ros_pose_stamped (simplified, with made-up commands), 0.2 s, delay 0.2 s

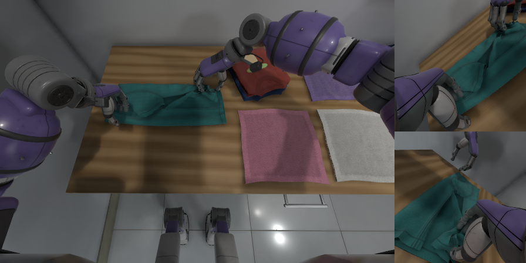R 531 -45 802, 0 0 -100, 0 100 0, 40, tips 14 19 124, 21 74 125, 4 74 125, -13 75 122. L 399 235 836, -20 2 -98, -97 10 20, 42, tips 14 -19 124, 21 -75 125, 4 -75 125, -12 -76 122. Base. Head 0 66. Camera 155 0 1262, 41 0 -91, 0 -100 0
right_pose: {position: {x: 0.5313, y: -0.0450, z: 0.8023}, orientation: {x: -0.002, y: 1.000, z: -0.002, w: 0.000}}
right_gripper: {position: 0.0399}
right_thumb: {thumb_x: 0.0144, thumb_y: 0.0194, thumb_z: 0.1245}
right_index: {index_x: 0.0209, index_y: 0.0743, index_z: 0.1253}
right_middle: {middle_x: 0.0038, middle_y: 0.0742, middle_z: 0.1254}
right_ring: {ring_x: -0.0127, ring_y: 0.0750, ring_z: 0.1218}
left_pose: {position: {x: 0.3991, y: 0.2350, z: 0.8359}, orientation: {x: 0.666, y: -0.739, z: -0.075, w: 0.069}}
left_gripper: {position: 0.0416}
left_thumb: {thumb_x: 0.0145, thumb_y: -0.0189, thumb_z: 0.1244}
left_index: {index_x: 0.0209, index_y: -0.0754, index_z: 0.1254}
left_middle: {middle_x: 0.0039, middle_y: -0.0755, middle_z: 0.1252}
left_ring: {ring_x: -0.0124, ring_y: -0.0756, ring_z: 0.1219}
base: {forward: 0.0000, left: 0.0000, turn_left: 0.000}
head: {pan: 0.001, tilt: 1.150}

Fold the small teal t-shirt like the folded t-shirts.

right_pose: {position: {x: 0.5313, y: -0.0459, z: 0.8126}, orientation: {x: -0.002, y: 1.000, z: 0.022, w: 0.000}}
right_gripper: {position: 0.0380}
right_thumb: {thumb_x: 0.0154, thumb_y: 0.0203, thumb_z: 0.1245}
right_index: {index_x: 0.0209, index_y: 0.0733, index_z: 0.1253}
right_middle: {middle_x: 0.0038, middle_y: 0.0732, middle_z: 0.1254}
right_ring: {ring_x: -0.0127, ring_y: 0.0740, ring_z: 0.1218}
left_thumb: {thumb_x: 0.0146, thumb_y: -0.0187, thumb_z: 0.1244}
left_middle: {middle_x: 0.0039, middle_y: -0.0754, middle_z: 0.1252}
